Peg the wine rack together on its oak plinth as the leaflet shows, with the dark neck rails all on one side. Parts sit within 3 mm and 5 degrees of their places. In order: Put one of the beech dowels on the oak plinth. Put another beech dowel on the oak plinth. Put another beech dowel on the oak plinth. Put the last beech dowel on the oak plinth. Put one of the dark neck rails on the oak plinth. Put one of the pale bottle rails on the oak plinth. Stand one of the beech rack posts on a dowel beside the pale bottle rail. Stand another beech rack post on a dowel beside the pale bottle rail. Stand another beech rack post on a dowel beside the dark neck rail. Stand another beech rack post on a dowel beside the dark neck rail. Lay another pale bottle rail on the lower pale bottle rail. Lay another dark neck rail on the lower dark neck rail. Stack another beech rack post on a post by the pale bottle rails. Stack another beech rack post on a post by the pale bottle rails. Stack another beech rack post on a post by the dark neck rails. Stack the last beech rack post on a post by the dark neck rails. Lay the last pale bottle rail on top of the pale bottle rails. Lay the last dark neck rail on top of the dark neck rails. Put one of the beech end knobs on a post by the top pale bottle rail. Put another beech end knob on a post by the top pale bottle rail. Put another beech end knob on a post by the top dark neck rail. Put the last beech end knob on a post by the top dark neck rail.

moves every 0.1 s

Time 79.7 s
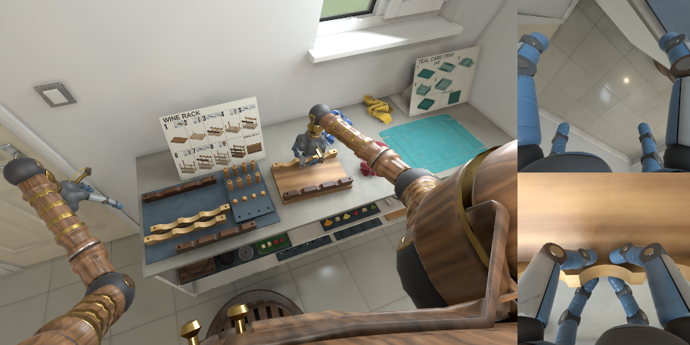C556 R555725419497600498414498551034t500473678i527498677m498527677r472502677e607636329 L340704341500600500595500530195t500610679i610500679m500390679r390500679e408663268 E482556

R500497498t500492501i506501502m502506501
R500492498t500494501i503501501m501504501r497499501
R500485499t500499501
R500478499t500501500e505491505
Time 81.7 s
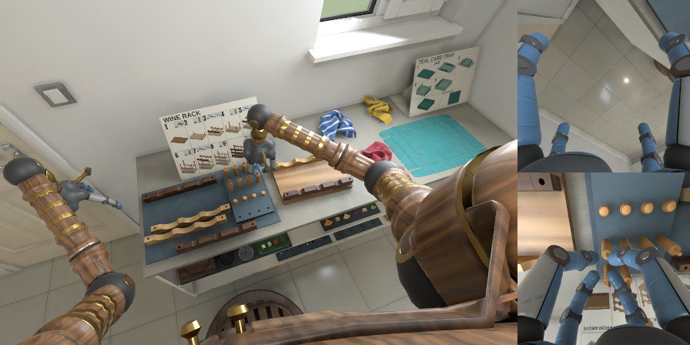C556 R500702393500600500414500550028t500476679i524500678m500524678r476500678e589639338 L340704341500600500595500530195t500610679i610500679m500390679r390500679e409663268 E482556

R498500497
hold
R501499499
R501500499
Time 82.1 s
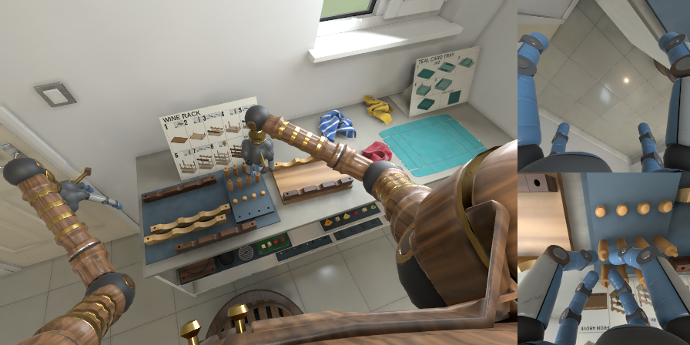C556 R499702392500600501414500550030t500475679i525500679m500525679r475500679e588639338 L340704341500600500595500530195t500610679i610500679m500390679r390500679e408663268 E482556

R501507499499499500500
R501516499
R501525499
R501530499
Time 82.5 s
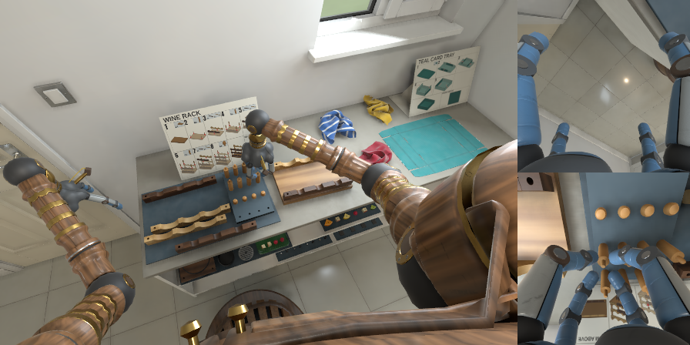C556 R499707392500600499413500550030t500475679i525500679m500525679r475500679e587641336 L340704341500600500595500530195t500610679i610500679m500390679r390500679e408663268 E482556

R501526499
R501519498t500503500i498500500m500498500r502500500
R501510498t500505500i496500500m500495500r505500500
R501503499t500505500i495500500
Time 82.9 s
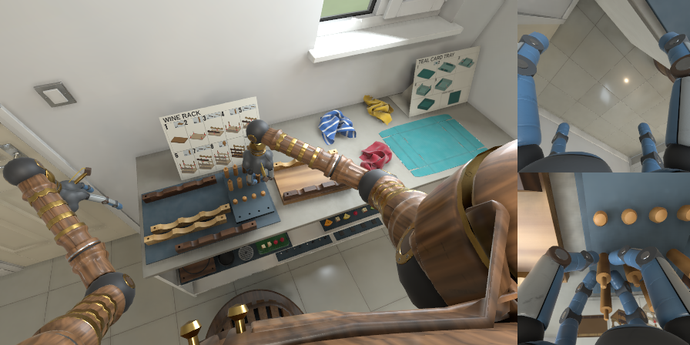C556 R499718392500600499413500550025t500478679i523500679m500523679r476500679e586644334 L340704341500600500595500530195t500610679i610500679m500390679r390500679e408663268 E482556

Rt500505500i495500500m500495500r505500500
Rt500505500i495500500m500495500r505500500
Rt500501499i499500499m500499499r501500499
R500498499t500508495i489500493m500488493r511500493
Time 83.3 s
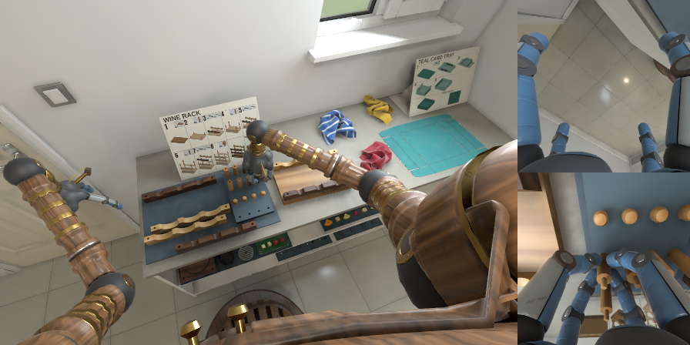C556 R499718392500600500413500550018t500482680i519500679m500519680r481500679e586644334 L340704341500600500595500530195t500610679i610500679m500390679r390500679e408663268 E482556

R500488499t500514491i480500487m500478486r520500487e500493507
R502478500t500516490i477500486m500476485r523500486
R511476503t500518489i475500484m500473483r525499484
R520479507t500519488i474500483m500472482r526500483
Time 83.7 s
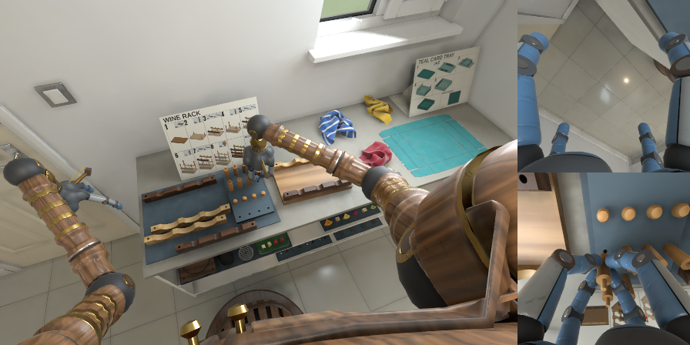C556 R500713393500600500413500550014t500483678i517500677m500517678r483500677e589642335 L340704341500600500595500530195t500610679i610500679m500390679r390500679e409663267 E482556

R532483513m500472481
R542487516
R546490517i474500483e524489498
R546492517e523488499
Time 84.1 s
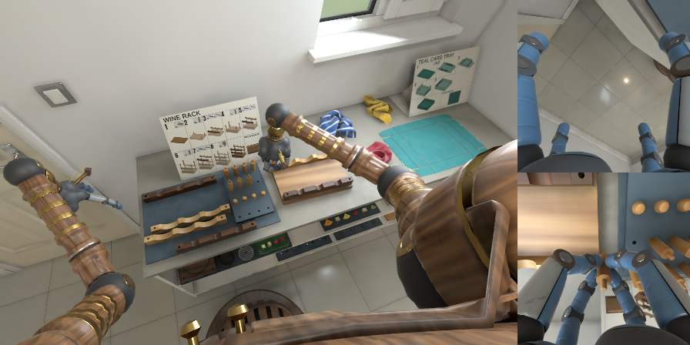C556 R515706399500600500413500550014t500483678i517500677m500517677r483500677e599638333 L340704341500600500595500530195t500610679i610500679m500390679r390500679e408663268 E482556

R546493518e521489498
R545494518e518489498
R546495518500500499500e517489498
R546495517e516489498
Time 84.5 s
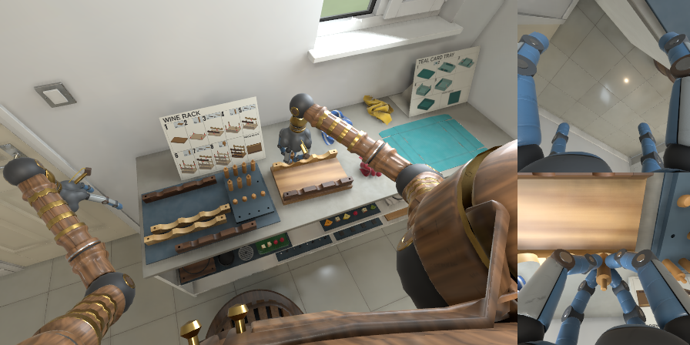C556 R538703408500600500413500549014t500483678i517500677m500517677r483500677e609634331 L340704341500600500595500530195t500610679i610500679m500390679r390500679e408663268 E482556

R546495517e516489498
R546495518e514489499
R545497518e512489500
R546497518e512488501
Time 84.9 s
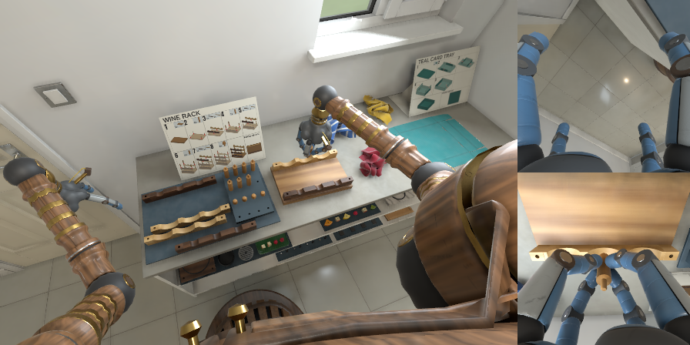C556 R556702416500600499413500550014t500483678i517500677m500517677r483500677e616629329 L340704341500600500595500530195t500610679i610500679m500390679r390500679e408663268 E482556

R546497517e510488502
R545497517e508488503
R544498517e506488504
R541500515e504490505
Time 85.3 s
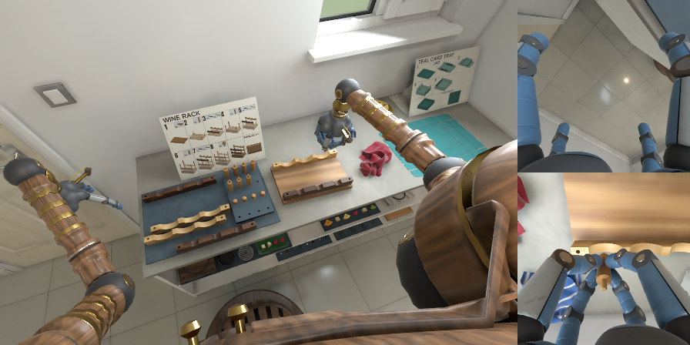C556 R577701424500600499413500550014t500483678i517500677m500517677r483500677e620624330 L340704341500600500595500530195t500610679i610500679m500390679r390500679e408663267 E482556

R532501512e502492506
R521503507
R509502503
hold
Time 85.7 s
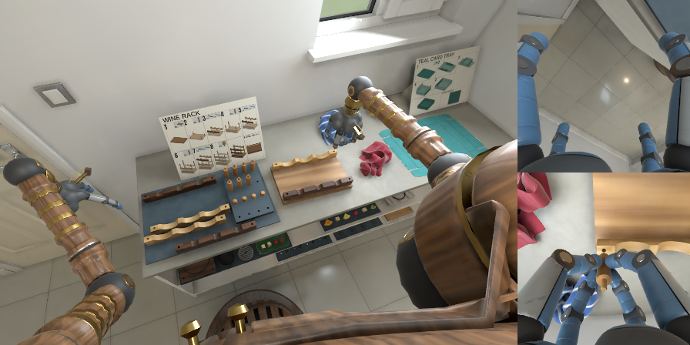C556 R590703429500600499413500550014t500483678i517500677m500517677r483500677e621622330 L340704341500600500595500530195t500610679i610500679m500390679r390500679e408663267 E482556

hold
hold
hold
hold
R498499498
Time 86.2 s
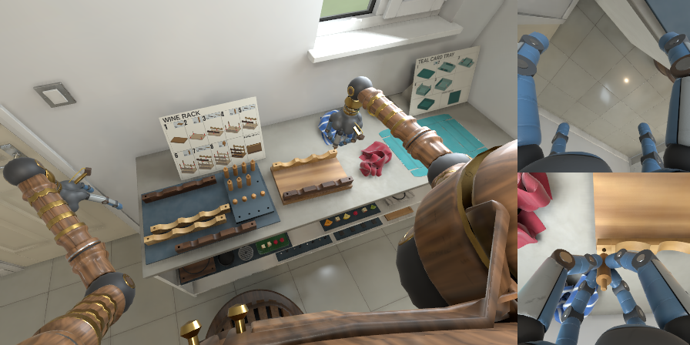C556 R590703430500600500413500550014t500483678i517500677m500517677r483500677e622622330 L340704341500600500595500530195t500610679i610500679m500390679r390500679e408663268 E482556

hold
R498498498
hold
Rt500520487r525499484
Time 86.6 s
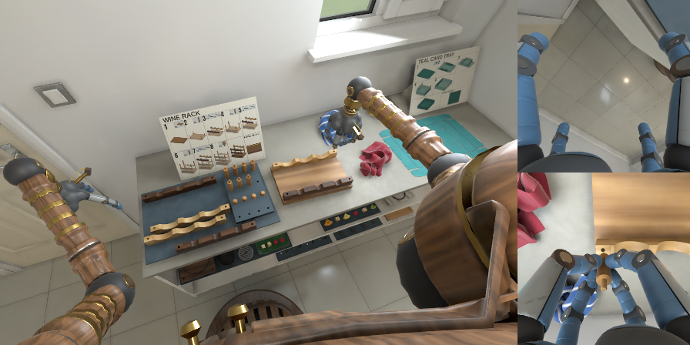C556 R589703429500600500413501550014t500483678i517500677m500517677r483500677e621622330 L340704341500600500595500530195t500610679i610500679m500390679r390500679e408663267 E482556

hold
R500500498
R500502498
R501503497
R501504497i474500484m501471480
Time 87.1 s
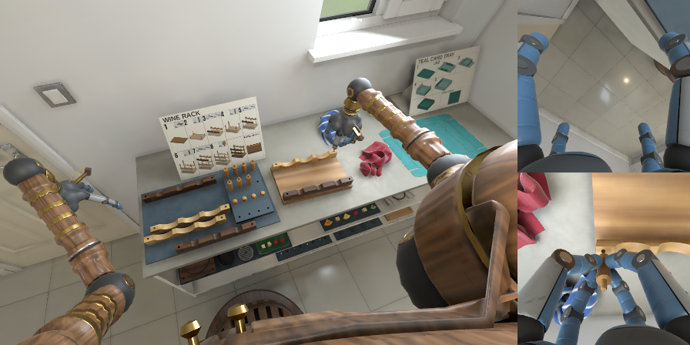C556 R590704429500600500413500550014t500483677i517500677m500517677r483500677e621622330 L340704341500600500595500530195t500610679i610500679m500390679r390500679e408663267 E482556

R500504497
R500504498
R500503499
R499503499
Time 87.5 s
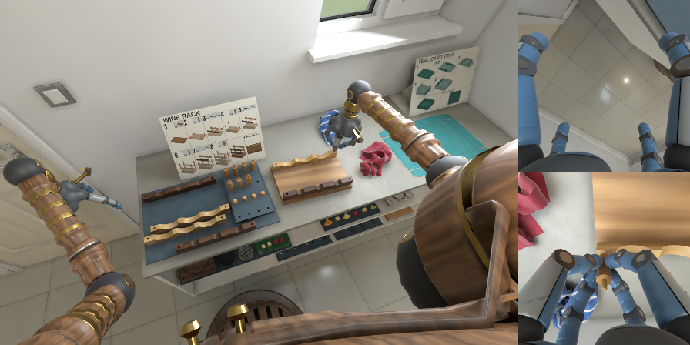C556 R590706429500600499413501550014t500483677i517500677m500517677r483500677e621623330 L340704341500600500595500530195t500610679i610500679m500390679r390500679e408663268 E482556

R499503498
R499503498
R499503499
R499504499
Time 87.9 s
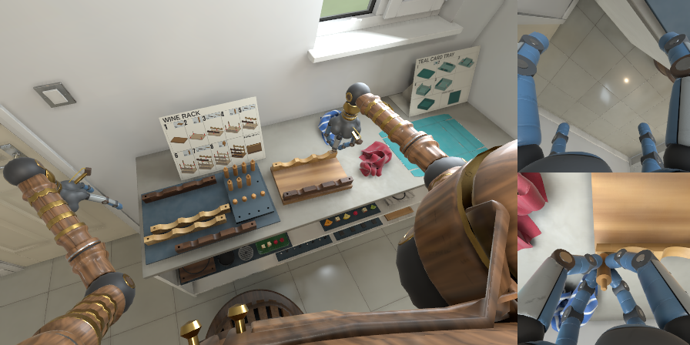C556 R590708429500600499413500550014t500483677i517500677m500517677r483500677e620624329 L340704341500600500595500530195t500610679i610500679m500390679r390500679e408663268 E482556

R499504498
R499503498
hold
R500501498
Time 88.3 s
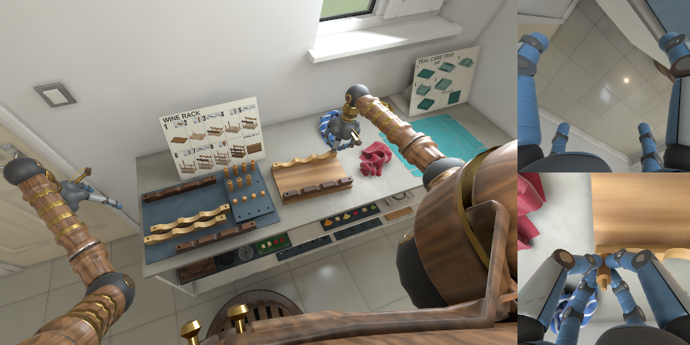C556 R590710429500600500413500550014t500483677i517500677m500517677r483500677e620625330 L340704341500600500595500530195t500610679i610500679m500390679r390500679e408663268 E482556

hold
hold
R499500499t500513493i484500491m501482489r516500492
Rt500502499i497500499m500497499r503500499
Rt500499500i501500500m500501500r499500500
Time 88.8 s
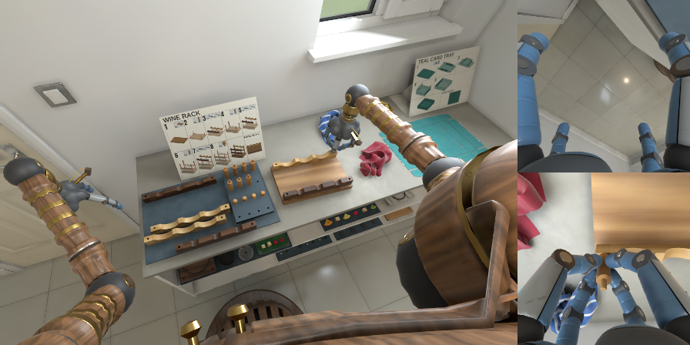C556 R590710429500600500413500550015t500483678i517500677m500518678r482500677e620625330 L340704341500600500595500530195t500610679i610500679m500390679r390500679e408663268 E482556

Rt500499500i501500500m500501500
Rt500499499i501500499m500502499r498500499
Rt500498499i502500499m500502499r498500499
Rt500497500i503500500m500503500r497500500
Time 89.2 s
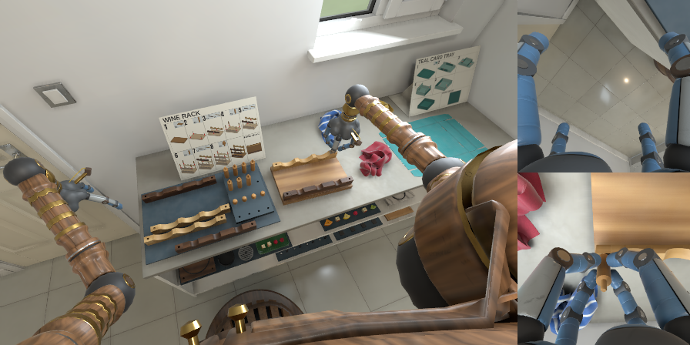C556 R590710429500600500413501550020t500480677i520500677m500520677r480500677e620625329 L340704341500600500595500530195t500610679i610500679m500390679r390500679e408663268 E482556

R500497498t500497500i503500500
R500490498t500497501i503500501m500503501r498500501
R499483499r498500501
R499474499t500498501i502500501m500502501r497500501
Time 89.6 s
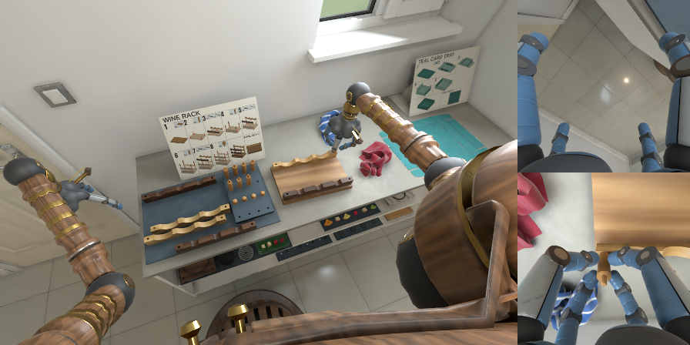C556 R590706429500600500413500550026t500477678i523500678m500523678r478500678e621624329 L340704341500600500595500530195t500610679i610500679m500390679r390500679e408663267 E482556

R498468498i502500501m500502501e507486505
R491469497r498500501
R481474495t500499500
R467481492
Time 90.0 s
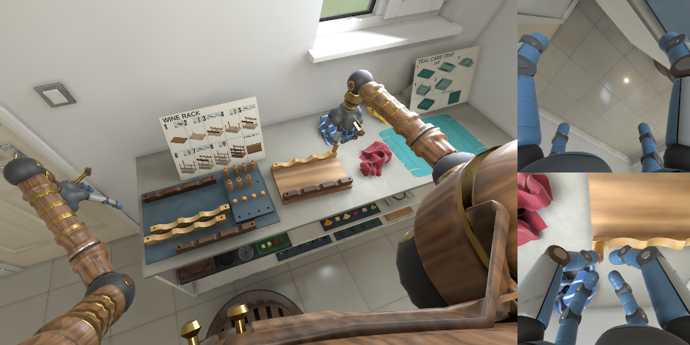C556 R587695428500600500413500550029t500476679i524500678m500524679r475500678e623620330 L340704341500600500595500530195t500610679i610500679m500390679r390500679e408663268 E482556

R456488490
R450495489e484504512
R450499489e482504513
R451502489e480507512
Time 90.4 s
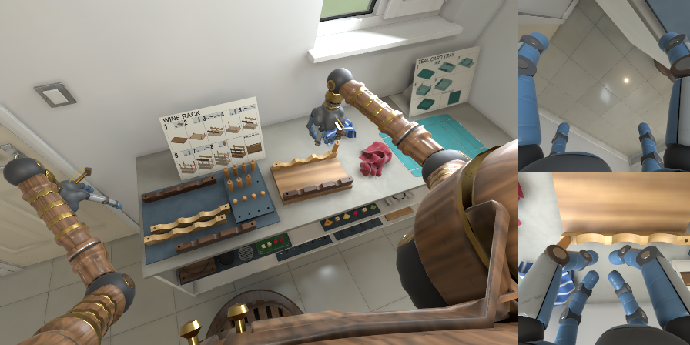C556 R565691424501600500413501550030t500475679i525500678m500525679r475500679e618622334 L340704341500600500595500530195t500610679i610500679m500390679r390500679e408663267 E482556

R450504488e478508512
R450506488e477508512
R451506489e475508513
R451507489e474508513
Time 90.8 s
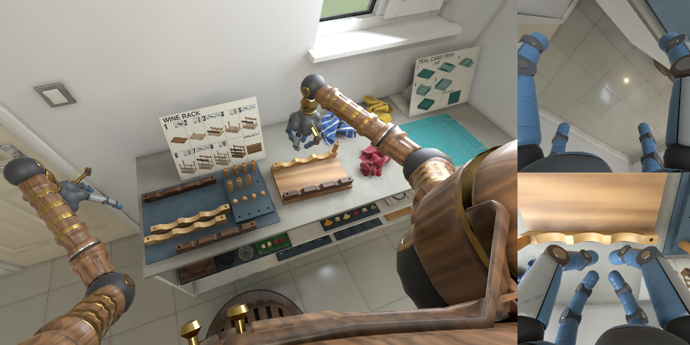C556 R546694420501600500413501550030t500475679i525500678m500525679r475500679e609626338 L340704341500600500595500530195t500610679i610500679m500390679r390500679e408663267 E482556

R451507489e473507512
R451507489e472506512
R452506489e471506512
R452507488e469506512
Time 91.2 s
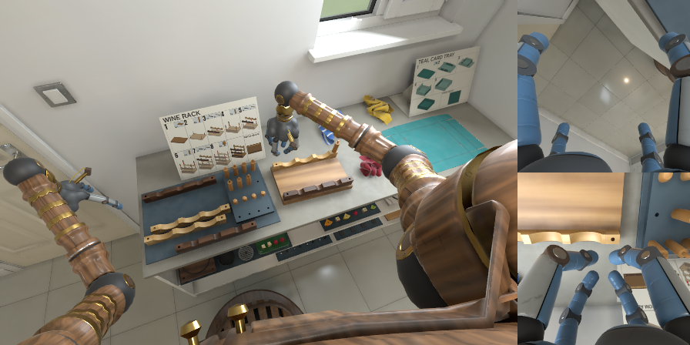C556 R524697415501600500413501550030t500475679i525500678m500525679r475500679e597629343 L340704341500600500595500530195t500610679i610500679m500390679r390500679e408663267 E482556

R451507489e468504511
R452507489e467503511
R456507490e469502510
R465505491
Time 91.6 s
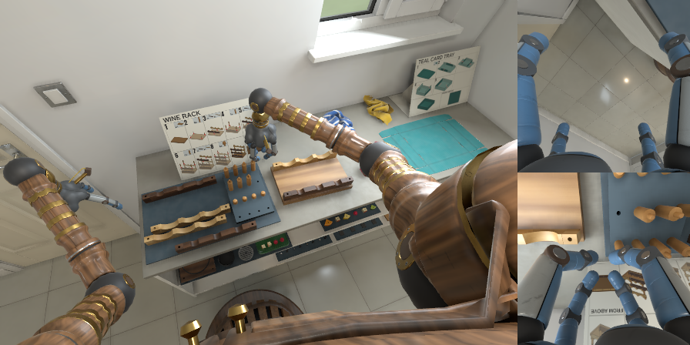C556 R500701410501600499413501550030t500475679i525500678m500525679r475500679e583630348 L340704341500600500595500530195t500610679i610500679m500390679r390500679e409663267 E482556

R477503494
R489501496
hold
hold
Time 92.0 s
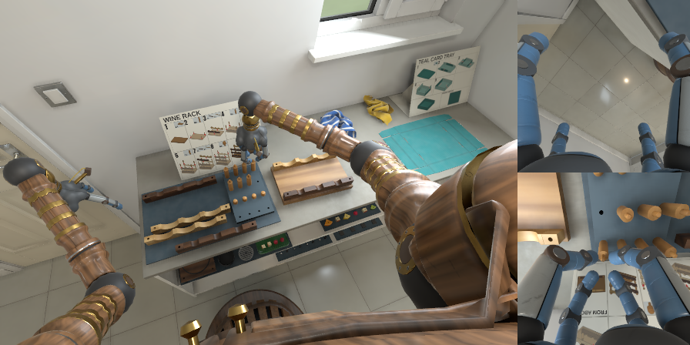C556 R493702409501600500413501550030t500475679i525500678m500525679r475500679e579631349 L340704341500600500595500530195t500610679i610500679m500390679r390500679e409663267 E482556

R501499499500500501500
R500501499
R500508500
R501516500
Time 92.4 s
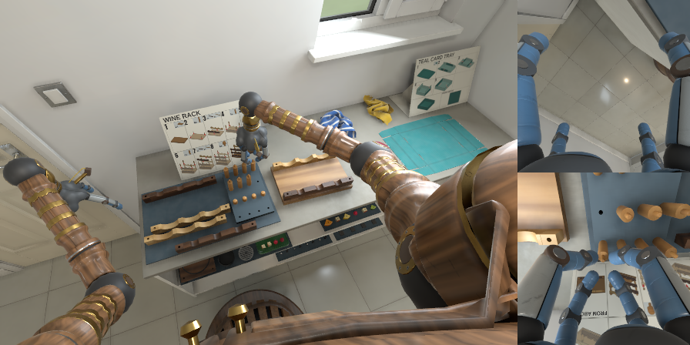C556 R493703409500600499413500550030t500475679i525500678m500525679r475500679e578632348 L340704341500600500595500530195t500610679i610500679m500390679r390500679e408663267 E482556

R501525499
R501530499501500501500
R501526499e495506497
R501519499t500502500i498500500m500497500r503500500
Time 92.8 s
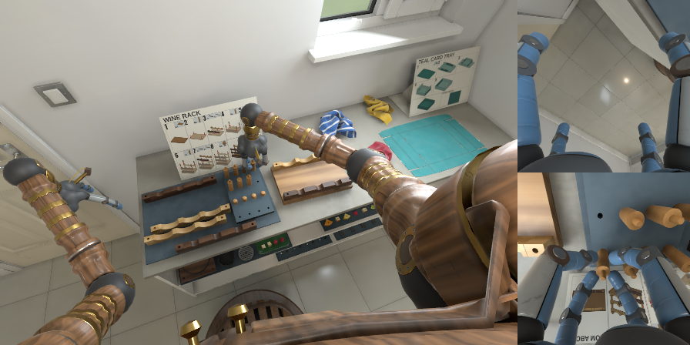C556 R493715409499600499413500550030t500475679i525500678m500525679r475500679e577635346 L340704341500600500595500530195t500610679i610500679m500390679r390500679e409663267 E482556

R501510499t500504500i496500500m500495500r505500500
Rt500504500i496500500r505500500
R501500499t500505500i495500500m500495500r505500500
Rt500504500i495500500m500495500r505500500
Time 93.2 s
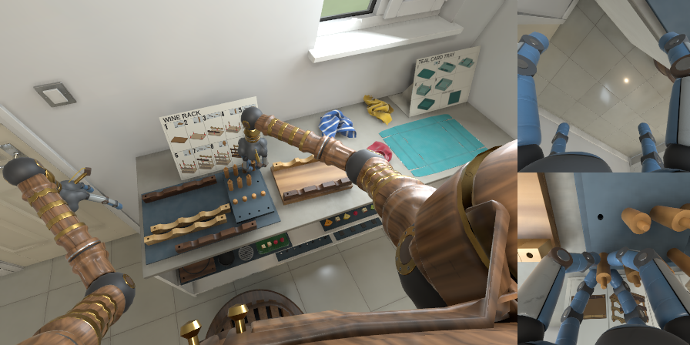C556 R493718409499600500413499550022t500479679i521500679m500520679r479500679e577636345 L340704341500600500595500530195t500610679i610500679m500390679r390500679e409663267 E482556

Rt500504500i495500500r504500500
R500497499t500507496i490500494m500489494r511500494
R500488499t500514491i480500487m500479486r521500486
R502477499t500514491i478500486m500477485r523500485
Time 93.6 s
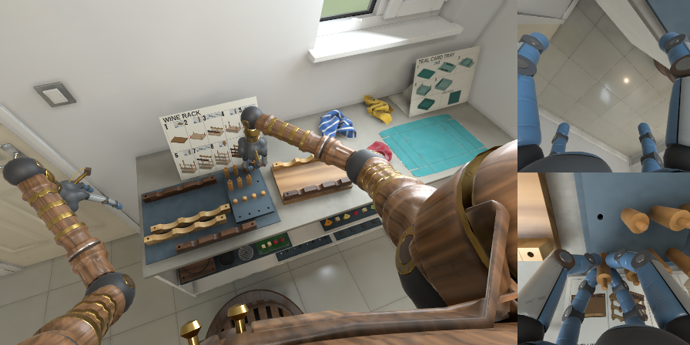C556 R493717409499600500413499550015t500482678i518500678m500517678r483500678e577636345 L340704341500600500595500530195t500610679i610500679m500390679r390500679e409663267 E482556

R509471500i481501488m500480488r520500488
R518470500t500514491i478501486m500478486r522500486
R530475501t500515491i477501485m500477485r523499485e522491499
R540482501e528492496
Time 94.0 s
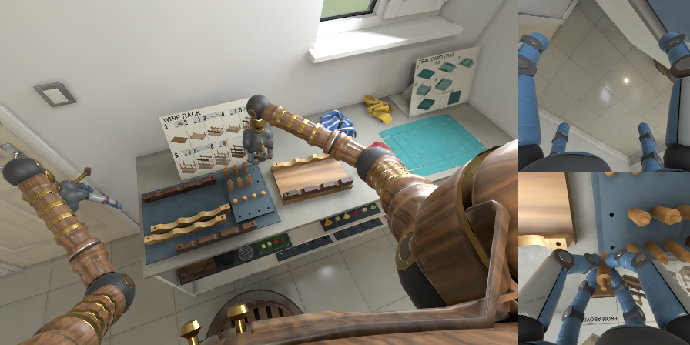C556 R501705409499600501413499550014t500483678i518499678m500517678r483500678e585633345 L340704341500600500595500530195t500610679i610500679m500390679r390500679e409663267 E482556

R544487501t500516490i476501484m499475484r524499484
R541492501i475501484r525499484
R530500500m499475483
R518505499t500517490
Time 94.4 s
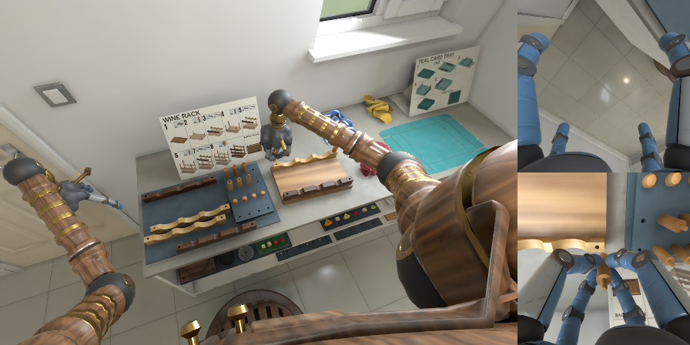C556 R516701410499600500413499550014t500483677i517499678m500517678r483500678e597633340 L340704341500600500595500530195t500610679i610500679m500390679r390500679e408663268 E482556

R508504499
R502500500500500499500
hold
R500499499
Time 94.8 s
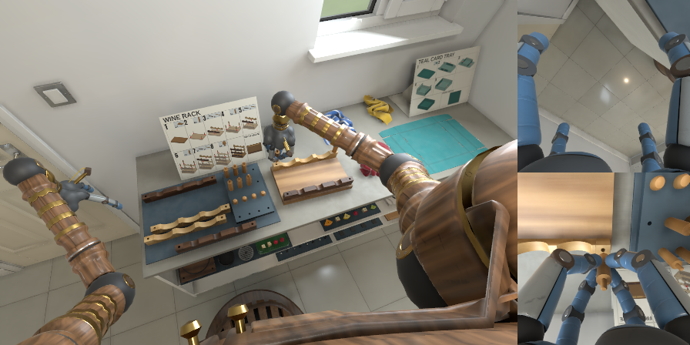C556 R520702410499600500413500550014t500483678i517499678m500516678r483500678e598633339 L340704341500600500595500530195t500610679i610500679m500390679r390500679e408663267 E482556

hold
hold
R501499499
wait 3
R500500499
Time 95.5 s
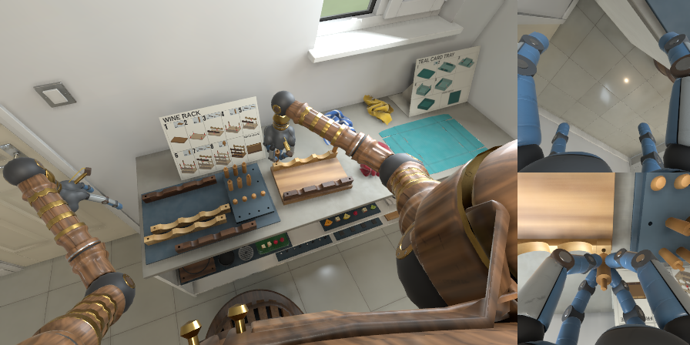C556 R520703410499600500413500550014t500483678i517499678m500516678r483500678e598633339 L340704341500600500595500530195t500610679i610500679m500390679r390500679e408663267 E482556

R500503498
R500504497
R501504497
R501504498
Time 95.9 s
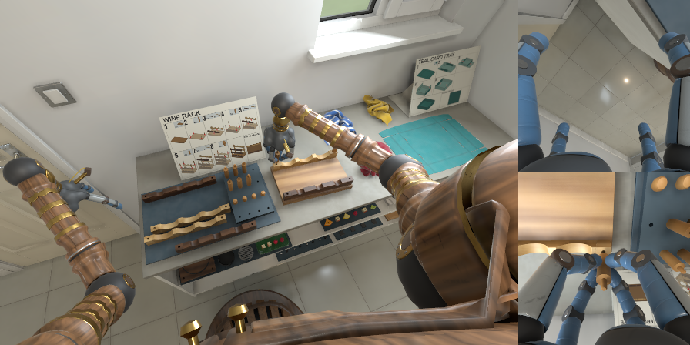C556 R520704410500600500413500550014t500483678i517499678m500516678r483500678e598634339 L340704341500600500595500530195t500610679i610500679m500390679r390500679e408663267 E482556

R500505499
R500505499
R500504498
R500504498
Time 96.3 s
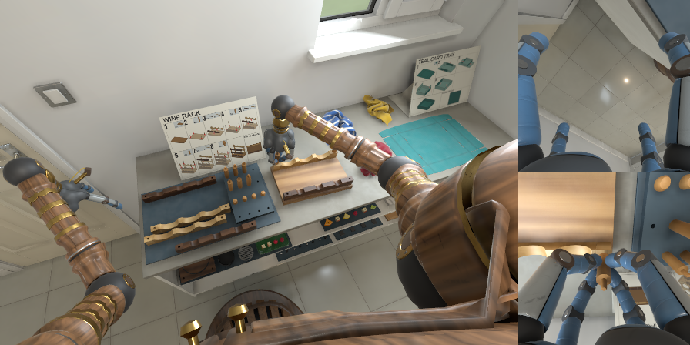C556 R520707410500600500413500550014t500483678i517499678m500516678r483500678e597634338 L340704341500600500595500530195t500610679i610500679m500390679r390500679e408663267 E482556

R500504498
R500504499
R500504499
R500504499
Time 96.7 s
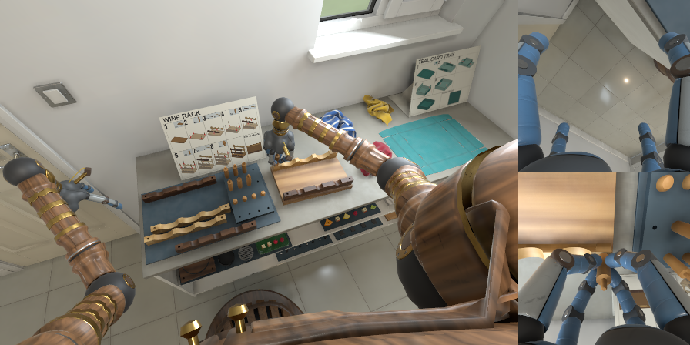C556 R520709410499600500413500550014t500483678i517499678m500516678r483500678e597635338 L340704341500600500595500530195t500610679i610500679m500390679r390500679e408663267 E482556

R500503499
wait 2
Rt500509496i487501493m499487493r513499493
Rt500499500i499500500m500499500r501500500
Ri501500500m500501500r499500500
Rt500499500i501500500m500501500r499500500
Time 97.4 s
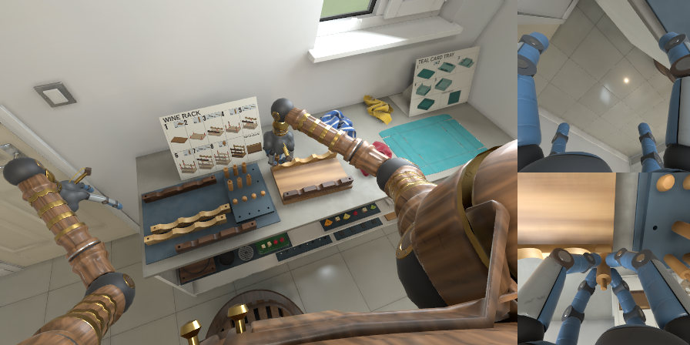C556 R520710410499600500413500550017t500481678i519499678m500518679r482500679e596636338 L340704341500600500595500530195t500610679i610500679m500390679r390500679e408663268 E482556

Rt500499499i502500499m500502499r498500499
Rt500498499i502500499m500502499r498500499
Rt500496499i504500499m500504499r496500499
R500497499t500497500i503500500m500503500r497500500e499495504
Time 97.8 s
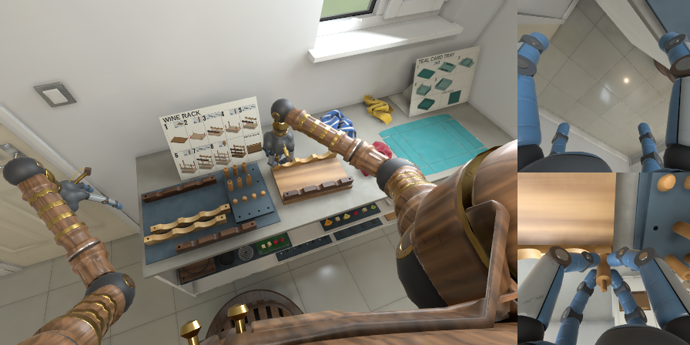C556 R520710410499600500413500550022t500478677i521499677m500520677r479500677e596636337 L340704341500600500595500530195t500610679i610500679m500390679r390500679e408663267 E482556

R500491499t500498501i503500501m500504501r496500501
R501483499t500499501
R500475498t500499501i502500501
R499469498t500499501m500502501
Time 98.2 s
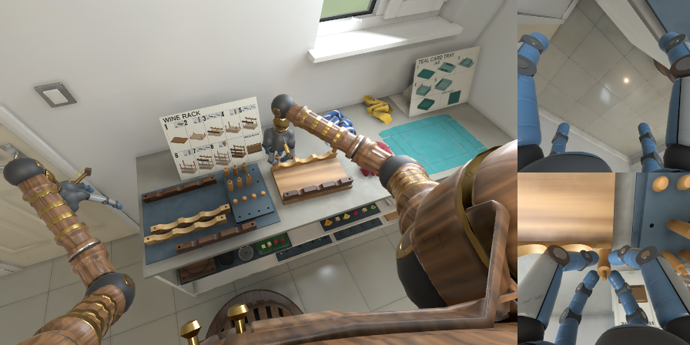C556 R520704409499600500413499550028t500476678i524499678m500524678r476500678e598633339 L340704341500600500595500530195t500610679i610500679m500390679r390500679e408663267 E482556

R495470496
R489476492
R479490485e490498508
R470502479e484504506
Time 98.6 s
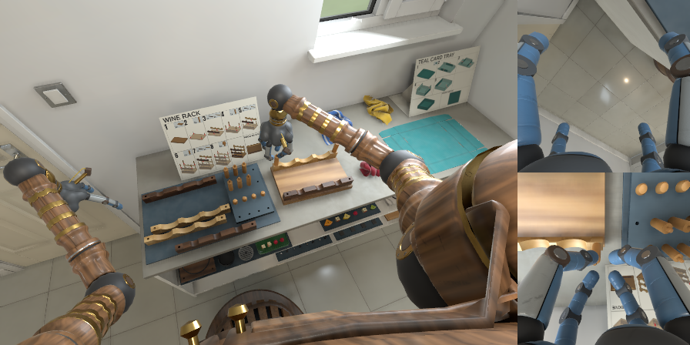C556 R515694406499600500413499550030t500475679i525499678m500525679r476500678e597631341 L340704341500600500595500530195t500610679i610500679m500390679r390500679e408663268 E482556

R464510475e479509503
R461512473e476510502
R462512474e475510502
R465512475500500500500e475510502
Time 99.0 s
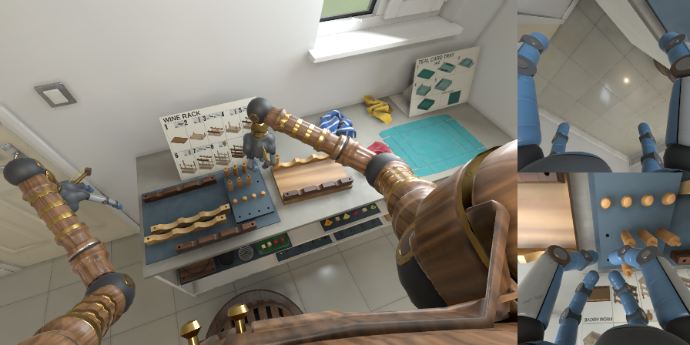C556 R500698397500600500413500550030t500475679i525499678m500525679r476500678e588636342 L340704341500600500595500530195t500610679i610500679m500390679r390500679e408663267 E482556

R472510480e480507502
R481506486
R491503492
hold
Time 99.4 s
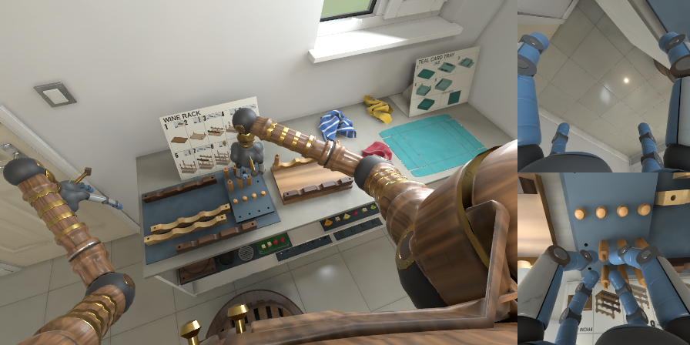C556 R489702389500600500413500550030t500475679i525499678m500525679r476500678e582638342 L340704341500600500595500530195t500610679i610500679m500390679r390500679e409663268 E482556

hold
hold
hold
hold
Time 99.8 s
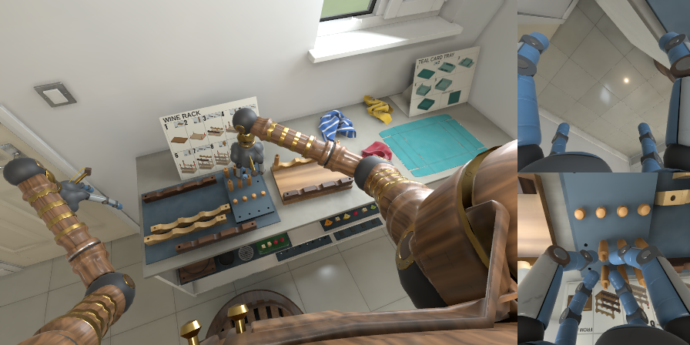C556 R489703389500600500413500550030t500475679i525499678m500525679r476500678e582638342 L340704341500600500595500530195t500610679i610500679m500390679r390500679e409663268 E482556

R501507500
R501516500
R501525499
R501529499
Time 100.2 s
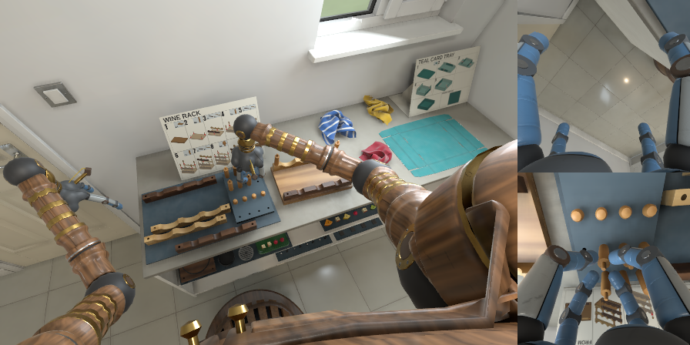C556 R489711389500600500413500550030t500475679i525499678m500525679r476500678e581640340 L340704341500600500595500530195t500610679i610500679m500390679r390500679e409663268 E482556

R501526499
R501518499t500503500i498501501m500497500r502500501
R501510498t500505500i493501501m500495500r504500501
R500504499t500505500i495500500m500495500r505500500
